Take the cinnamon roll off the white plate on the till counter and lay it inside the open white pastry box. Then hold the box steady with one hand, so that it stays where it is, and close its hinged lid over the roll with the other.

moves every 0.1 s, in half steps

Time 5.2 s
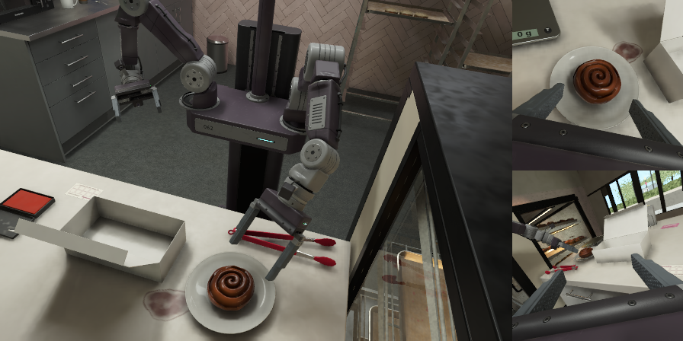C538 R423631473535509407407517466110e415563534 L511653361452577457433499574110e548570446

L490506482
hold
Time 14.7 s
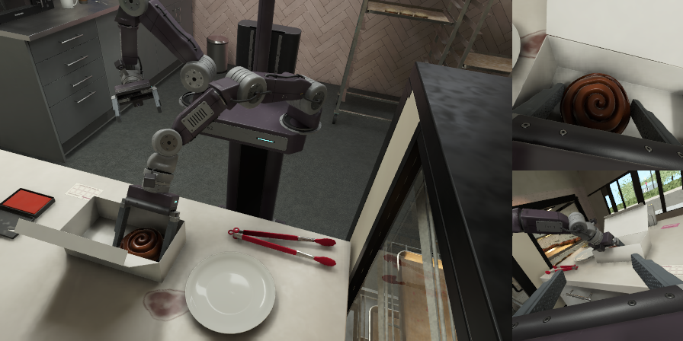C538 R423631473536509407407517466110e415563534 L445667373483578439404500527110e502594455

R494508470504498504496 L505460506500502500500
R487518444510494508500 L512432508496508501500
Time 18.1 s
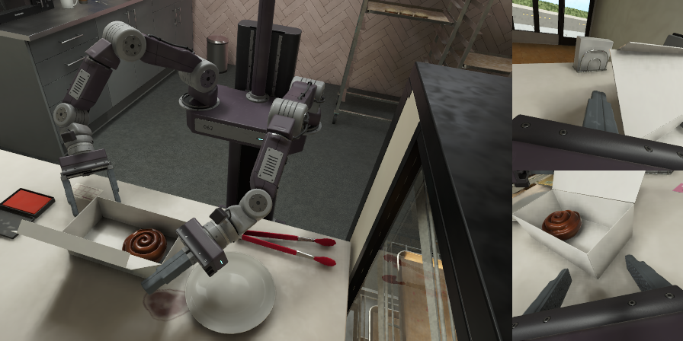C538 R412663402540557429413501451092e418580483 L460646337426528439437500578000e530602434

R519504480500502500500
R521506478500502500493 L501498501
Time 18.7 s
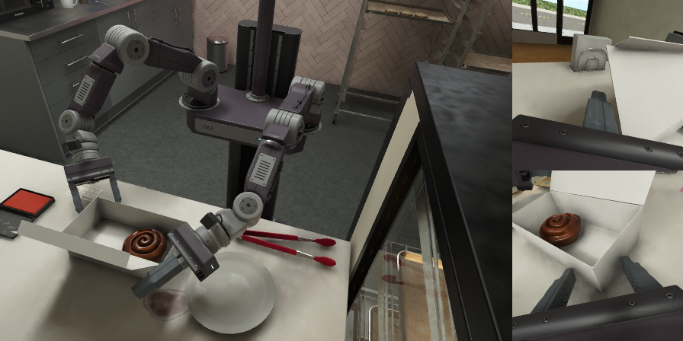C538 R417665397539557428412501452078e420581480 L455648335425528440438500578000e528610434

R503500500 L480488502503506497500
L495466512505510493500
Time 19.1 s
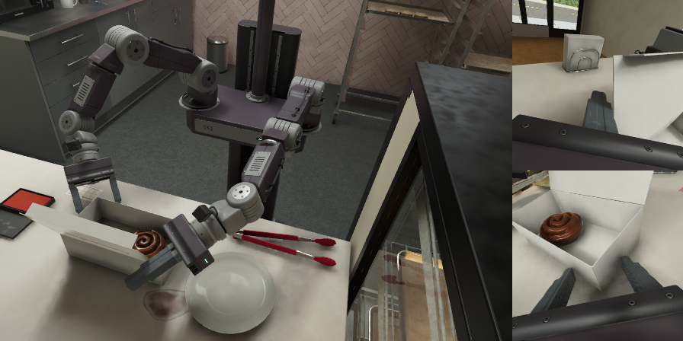C538 R417665396539557428412501453078e420581480 L453642337423535447443500582000e528616434

L510454534508514488500e507442505
L512458543508514488500e508414506
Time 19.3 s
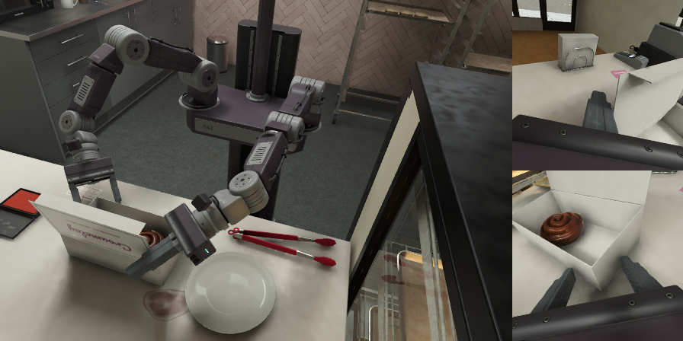C538 R417665396539557428412501452078e420581480 L454637340422539452448500585000e528611434

L514460557509516486500
R504500502 L516464574511518482500
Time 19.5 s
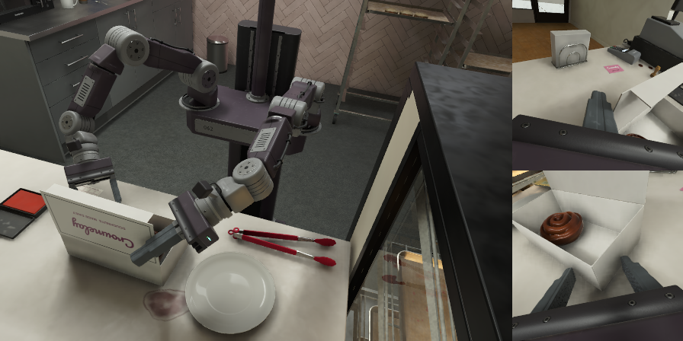C538 R417665396539557428412501452078e420581480 L455633346421545458452500588000e529601435

R503498500 L518468586509520481500
L518482592508518482500
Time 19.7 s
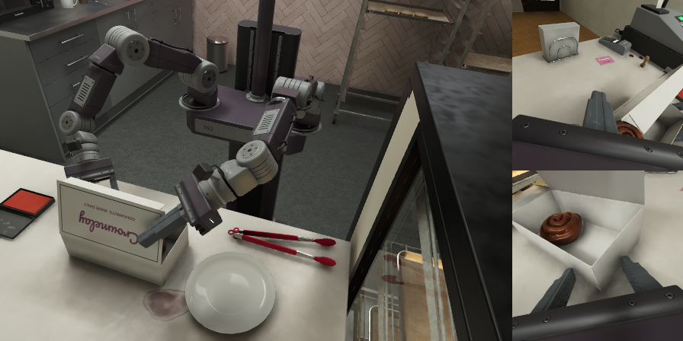C538 R417665396539557428412501452078e420581480 L457631355422551464458500591000e531590438

L517498590506514486500
L517512587505510493500
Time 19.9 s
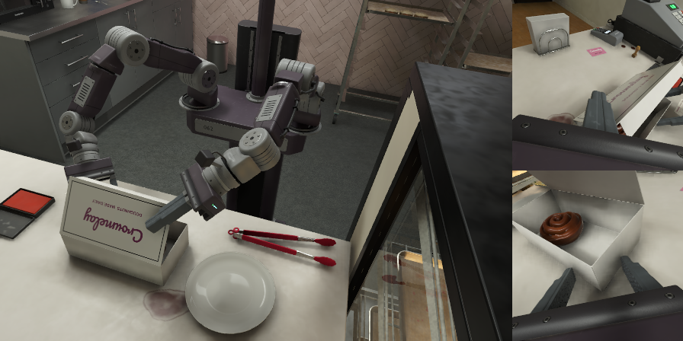C538 R417665396540557428412501452078e420582480 L458630362423555467461501592000e532580443

R503498500 L516526583503506497500
L514538579503502497500
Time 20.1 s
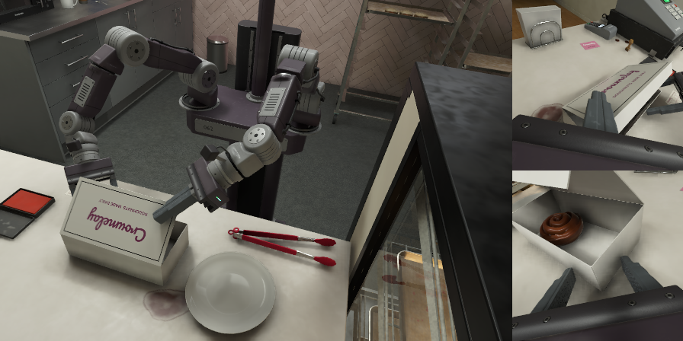C538 R417665396540557428412501452078e420582480 L460634372423556469463500593000e533573448

L512546567
L509552554
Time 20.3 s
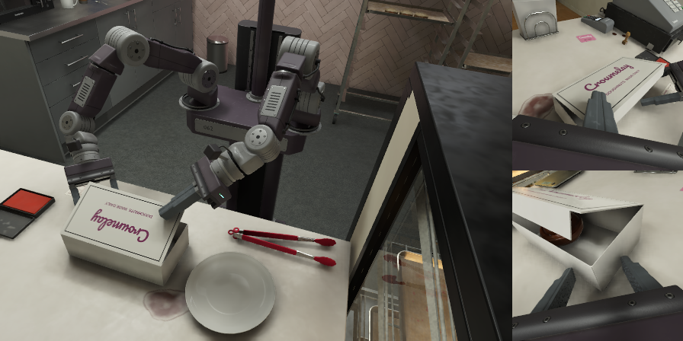C538 R417665396539557428412501452078e420582480 L461639378423556470463500593000e533569451

R503500500 L506552540500500497500
L506546530
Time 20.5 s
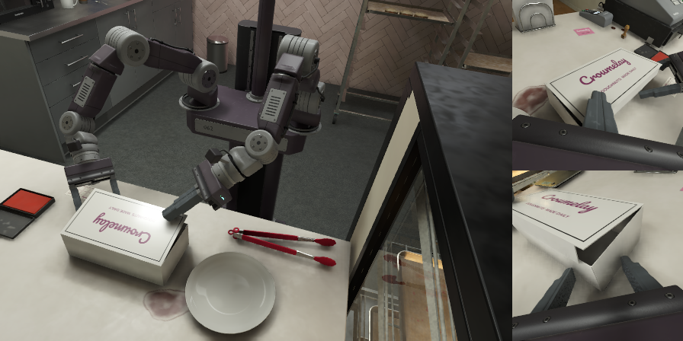C538 R417666396539557428412501452078e420582479 L461644382424557469463500593000e533569452

L505536520
L504528513501502499500
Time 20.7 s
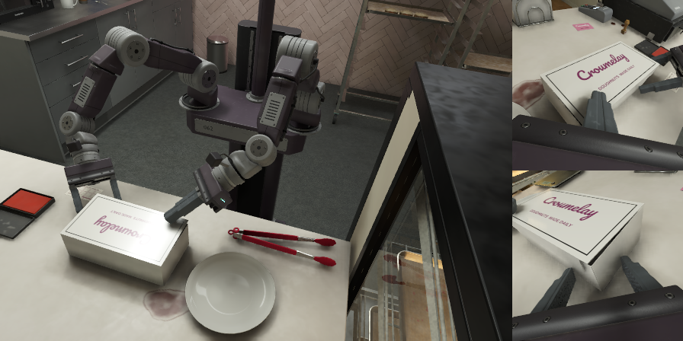C538 R417666396539557428412501452078e420582479 L461647383424557469463500593000e532569451

R503498500 L504516507
hold
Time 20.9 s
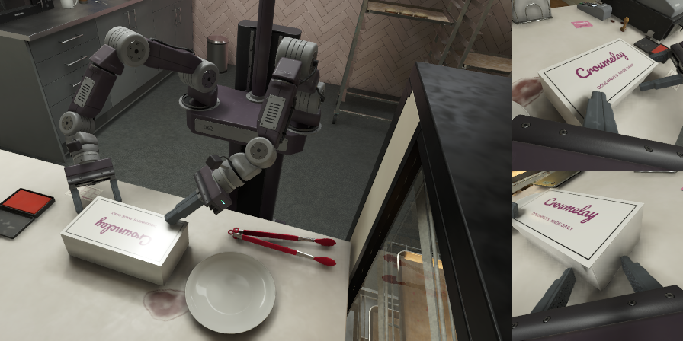C538 R417666396539557428412501452078e420582479 L461649384424557470464500593000e532570451

L503502503
hold
hold
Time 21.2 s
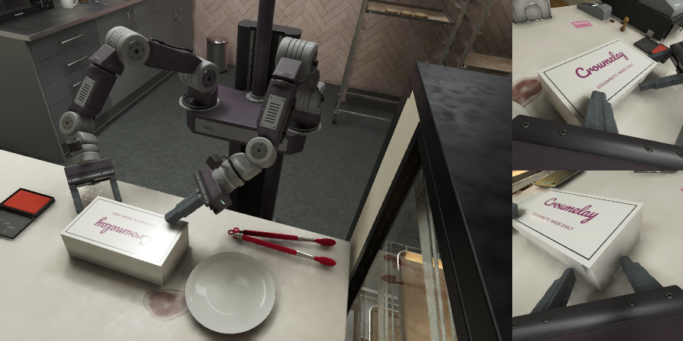C538 R417666396539557428412501452078e420582479 L461649384424557470464500593000e532570451

R497496511499500501532 L503490500
R489490526 L504474502
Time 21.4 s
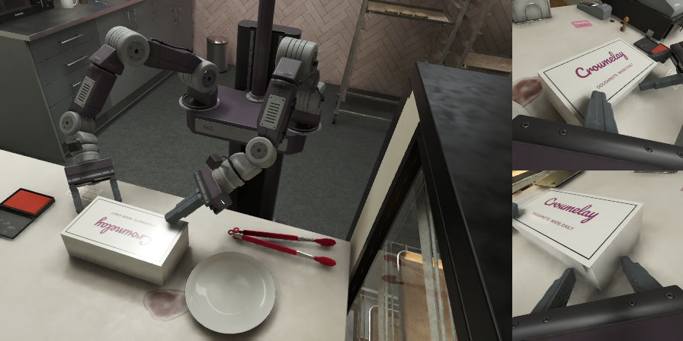C538 R417666397539557428412500452078e420582480 L461649384424557470464500593000e532570451

R478472544 L517448507
R472452558 L532430514500500500540
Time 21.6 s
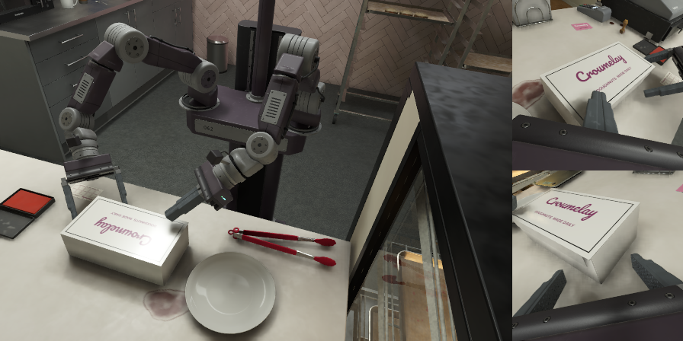C538 R415664399539557428412500453110e419579483 L462646384424558470464500593000e533567453

R470440562 L546426521500500500540
R474438558 L551434524500500500540
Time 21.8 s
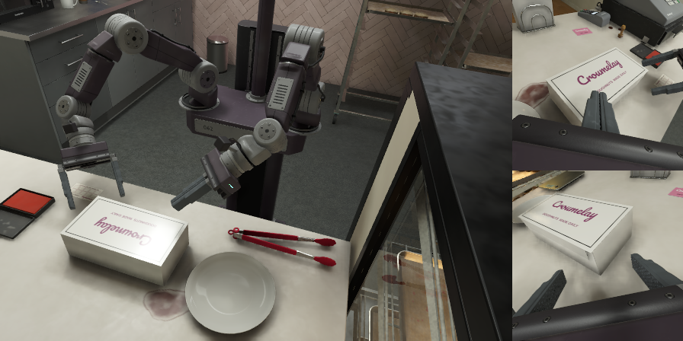C538 R411657407539557427412500453110e419574488 L467637386424558470464500593015e537562457

R482452543 L544452516500500500540
R487468528 L528470510500500500540
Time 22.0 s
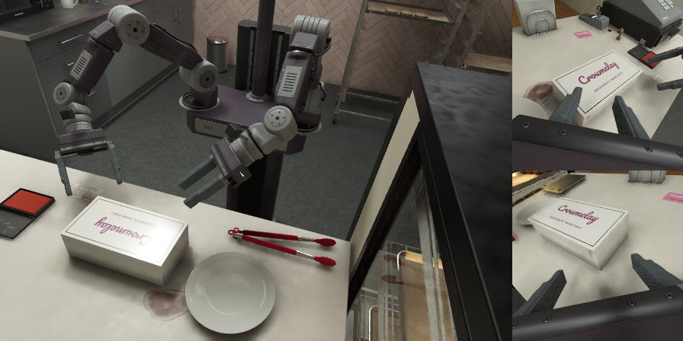C538 R409652412539557427412500453110e419571492 L472631389424557470463500593055e540559461

R492484512 L514486504501500501540
L504494502500500500530
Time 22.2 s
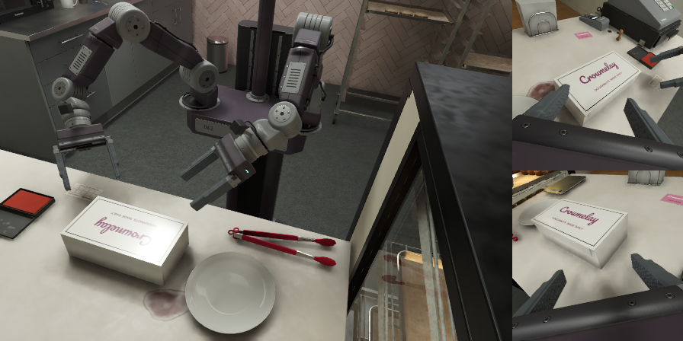C538 R408650414539557428412500453110e419570493 L473629389424557470463500593093e541558462

L501498501500500500500
hold
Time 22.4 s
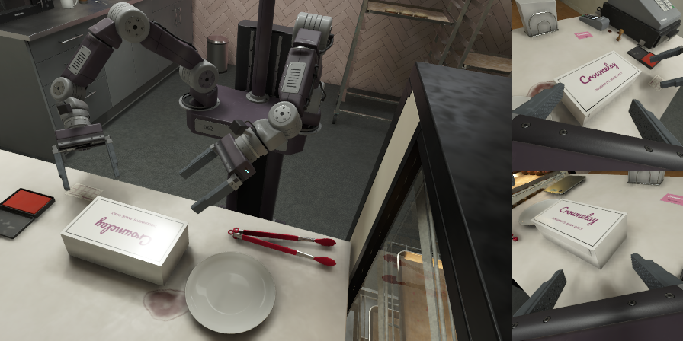C538 R407650413539557428412500453110e419570493 L473629389424558470463500593110e541558462

hold
hold
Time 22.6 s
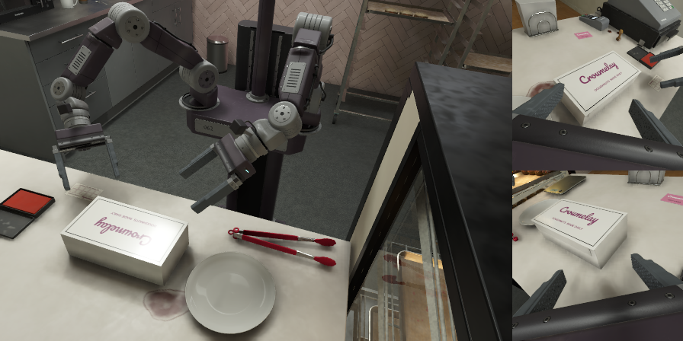C538 R407650414539557428412500452110e419570493 L473629389424557470463500593110e541558462

hold
hold
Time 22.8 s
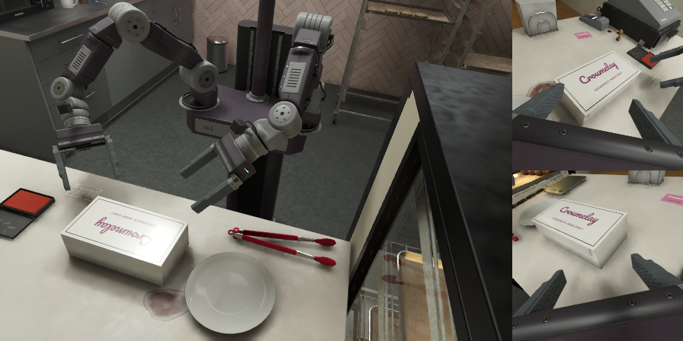C538 R407650414539557428412500452110e419570493 L473629389424557470463500593110e541558462

hold
hold
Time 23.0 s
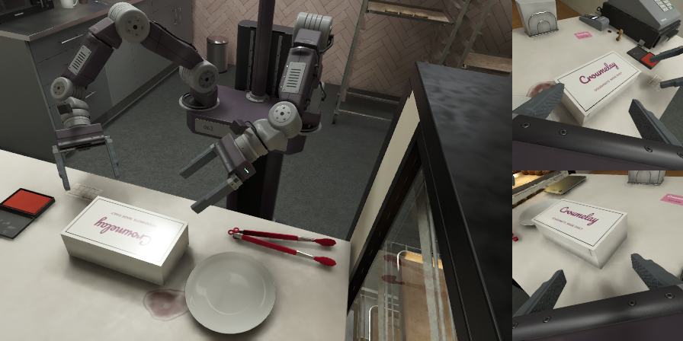C538 R407650414539557428412500452110e419570493 L473629389424557470463500593110e541558462

done
